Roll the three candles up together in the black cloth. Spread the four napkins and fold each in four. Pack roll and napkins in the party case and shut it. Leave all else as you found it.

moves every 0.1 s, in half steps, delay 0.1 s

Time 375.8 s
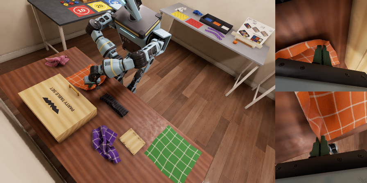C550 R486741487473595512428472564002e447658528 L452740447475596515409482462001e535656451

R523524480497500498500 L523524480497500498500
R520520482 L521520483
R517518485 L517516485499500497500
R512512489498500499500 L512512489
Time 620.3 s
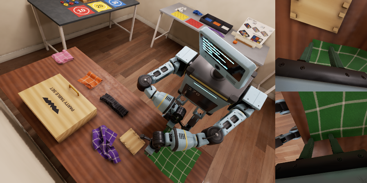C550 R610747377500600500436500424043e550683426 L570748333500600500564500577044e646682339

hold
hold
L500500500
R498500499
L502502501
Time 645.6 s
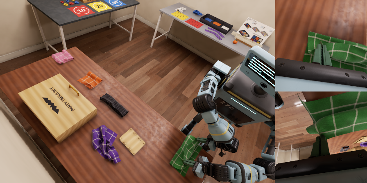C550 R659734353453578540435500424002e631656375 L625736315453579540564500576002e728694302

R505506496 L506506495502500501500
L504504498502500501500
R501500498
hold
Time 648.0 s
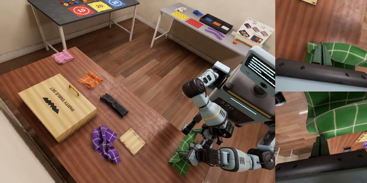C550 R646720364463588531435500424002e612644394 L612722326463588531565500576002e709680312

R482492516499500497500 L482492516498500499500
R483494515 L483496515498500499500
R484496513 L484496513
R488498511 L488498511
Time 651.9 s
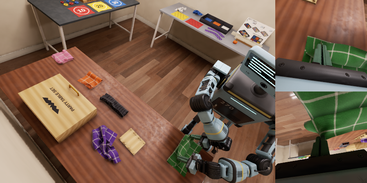C550 R651738360447572545435500424002e628658377 L617739323447572545564500576002e722698308

R507508493502500504500 L507510493502500504500
R507510493502500504500 L508512491
R508512491 L508512491502500501500
R508512491502500501500 L508510491502500501500
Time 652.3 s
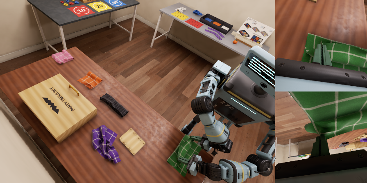C550 R652739359446570546435500424002e630660375 L618741321446570546564500576002e724700308

R510512492 L510512492
R510512492 L510512492
R507512493 L509512494
R506510495 L506510495
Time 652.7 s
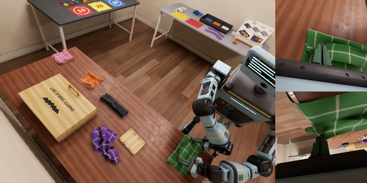C550 R654742357445570547435500424002e633663374 L620744319445570546565500576002e726701307

R503506495 L505506496
R502504497 L502504497
L501502498
hold
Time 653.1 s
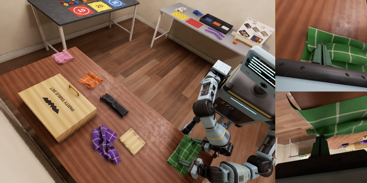C550 R655743356445570547435500424002e634664373 L621745319445570546565500576002e727702307

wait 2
R501500498 L501500498
R502500497 L504500498
R505500496 L506500495
R509500494 L507502493502500501500
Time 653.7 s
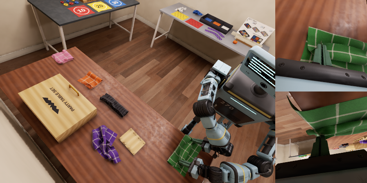C550 R656743356445570547435500424002e635665373 L622745318445570546565500576002e728702307

R510502492 L510502492
R511502491 L511502491
R511502491 L511500491
R511502491 L511500491
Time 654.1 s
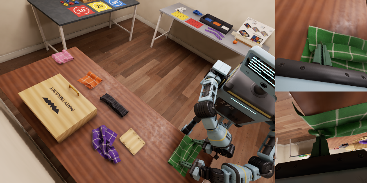C550 R658744354445570547435500424002e637665372 L624746316445569547565500576002e729703306

R511502491 L510500492
R510500492 L507500493
R506500495 L506502495
R502500497 L505502496
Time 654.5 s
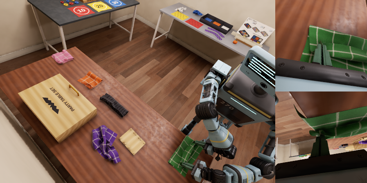C550 R660744352445570547435500424002e639666371 L626746315445569547565500576002e732704305

R501500498
hold
hold
R500500500499500502532 L500498500499500502532
hold
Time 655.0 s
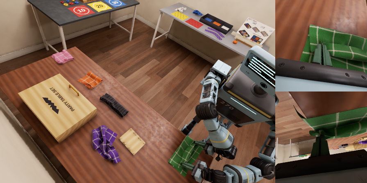C550 R660744352445570547435500424003e640667370 L626746314445569547565500576002e732704304

L501500498500500500500
R501498498 L501498498
hold
R501498498 L500496500498500499500
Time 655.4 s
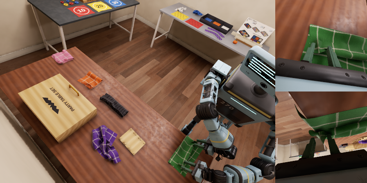C550 R660744352445569546435499424034e640666370 L626745314445569546565500576034e732704304

R501498498 L501498498
R503498499498500499500 L499498497498500499500
R503498499 L501498498
hold
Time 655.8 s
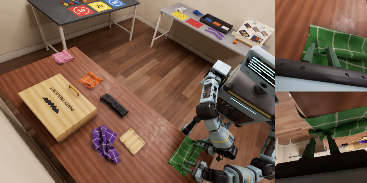C550 R661743352445570546435499424034e640666370 L627745314445570546565501576034e732703304

hold
L500500500
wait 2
R499496497498500496500e498490499 L501498498498500496500
R502494494496500495500 L503494495496500495500e497484491
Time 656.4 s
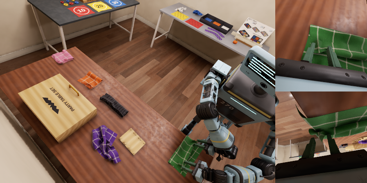C550 R661743352445570546435499424034e640666370 L627745314446570546565500576034e732703304

R502490489494500491500 L504488493493500493500
R505486486492500487500 L505484489491500489500
R501482484488500485500 L506484487488500485500
R501478481487500484500 L505480486487500484500
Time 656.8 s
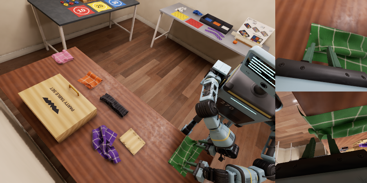C550 R661740349452578541435500424034e636662372 L628741311452578540564500576034e730697301

R496478481485500483500 L503480488484500482500
R493480481484500482500 L501480488485500480500
R491482482483500479500 L497480491485500480500
R486482481483500479500 L496482492485500480500
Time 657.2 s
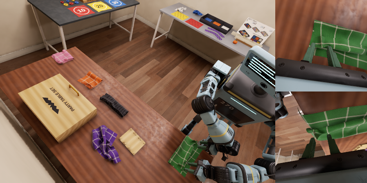C550 R660735344464588531435500424034e628658377 L628737309464588531565500576034e724689301

R484482482484500482500 L493482493484500482500
R485484483484500482500 L493482493484500482500
R487486484485500483500 L495484494485500483500
R489488488488500485500 L496488495488500485500
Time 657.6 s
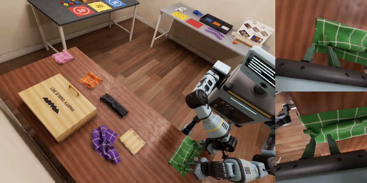C550 R657732340477595520435500424034e619656384 L627733307477595520565500576034e716682305

R494490491492500490500 L496492495491500489500
R496494495495500494500 L498494496493500493500
hold
R498500499 L500498500
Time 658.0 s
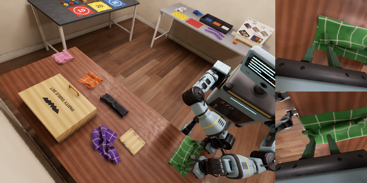C550 R656730339482597515436500424034e616655387 L626732307482597515564500576034e713679308

hold
hold
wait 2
B498498500
B491492500
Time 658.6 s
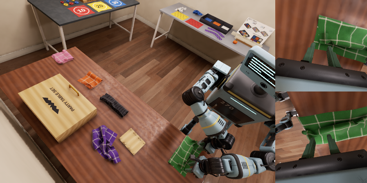C550 R655730339482597515436500424034e616655387 L626732307482597515564500576034e713679308

B483483499
B475476499
B470472499
B470472499
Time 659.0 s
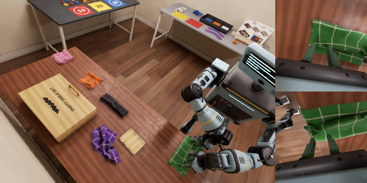C550 R654730350482597516435500424034e615655401 L625732318482597516565500576034e712679322

B473474499
B480481499
B489489499
hold
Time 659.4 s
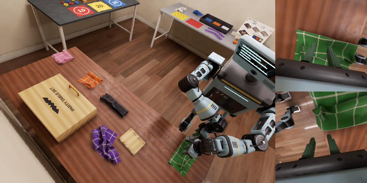C550 R653730366482597515435500424034e614655414 L624732334482597515565500576034e710679334

hold
hold
hold
hold
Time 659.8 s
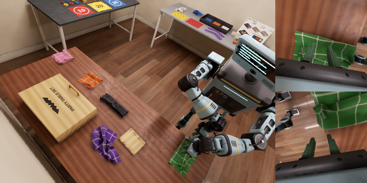C550 R653730365482597516435500424034e614655413 L624732333482597516565500576034e710679334

hold
R501500498
hold
hold
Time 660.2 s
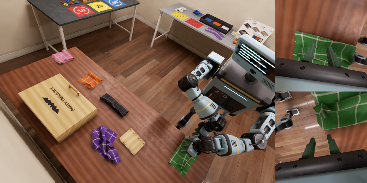C550 R653730365482597516435500424034e615655414 L624732333482597515565500576034e710679334

hold
R499502497498500499473 L500502500498500499540
R498506496496500499500 L499506497498500499540
R497510493493500500500 L499512494498500496540
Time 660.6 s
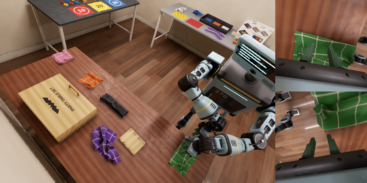C550 R653730365482597515435500424026e614656414 L624732333483597515565500576046e710679334

R494514491490498500500 L500516493496500495540
R492520487488498499500 L498520492493500493528
R493524486484500499500 L498526489491500492500
R493524486484500499500 L500526490491500492500
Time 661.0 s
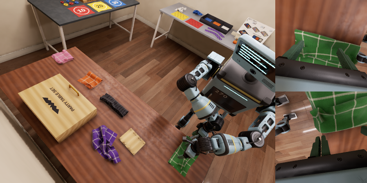C550 R652735362483598505435492424004e613658415 L624737331488599511565500576096e706679339

R493524486485498497500 L500526490493498493500
R495526489488498497500 L500526493493500493500
R497526493489498495500 L502528494492500490500
R501526496490498493500 L501526496492500490500
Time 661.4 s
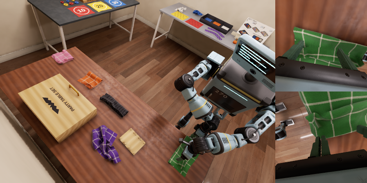C550 R651740360485599495436487424004e610661418 L624743330494600505565500576096e702679345

R501526498493498493500 L499524497493500493500
R500524500495498494500 L501520498493500496500
R500520500495500497500 L501516498496500495500
R500514500495500497500 L501508498
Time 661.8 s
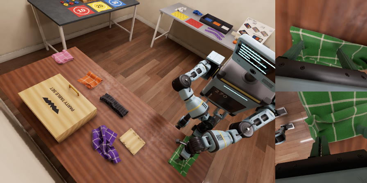C550 R651745360490599491436486424004e608665420 L624747329499600501565500576096e696678354

R500508500
R500504500e500496500 L501500498
hold
hold
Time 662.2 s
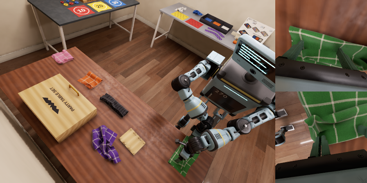C550 R651746359490599489436486424004e608665420 L624747329499600501565500576096e696678355

hold
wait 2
R500502500501500498500 L500502500501500503500
L500504500502500504500
L502506501504500505500
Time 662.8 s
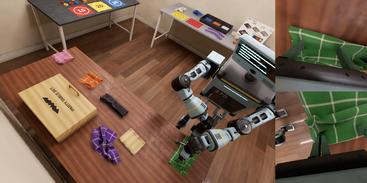C550 R651746360491599489436486424004e608666421 L624747329498600501565500576096e697679353

R500502500 L501506503505500506500
R500504500 L503506502507498507500
R500506500 L502506501507500507500
L502506501505500506500
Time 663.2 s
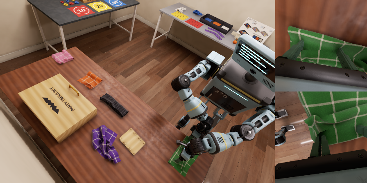C550 R651747360491599490436486424004e608666421 L625749330493600505564500577096e702682345

R500502500 L501504503
L500502500501500503500
L499500502
hold
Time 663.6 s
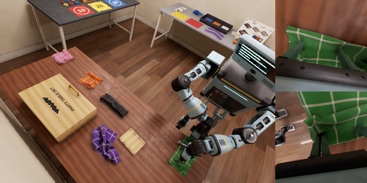C550 R651748360491599490436486424004e608666420 L625750330490599507565501576096e704683344

hold
hold
L501500498
R501500498 L502500497
R502500497 L502500497
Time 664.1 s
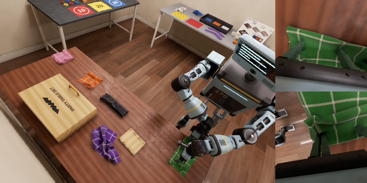C550 R651748359491599490436486424004e608666420 L625749330490599507565501576096e704683343

R505502496 L502500494503500499500
R505502496 L504500491
R505500496 L504500491
R506500495 L505502489
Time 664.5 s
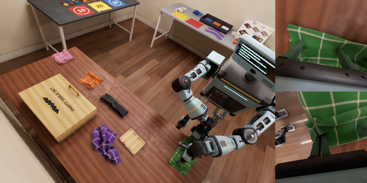C550 R652748359491599490436486424004e609667419 L626750328491599508565500576096e704683343

R507500493 L507502490
R507500493 L507500490
R508500491 L508500491
R510502492 L507500493
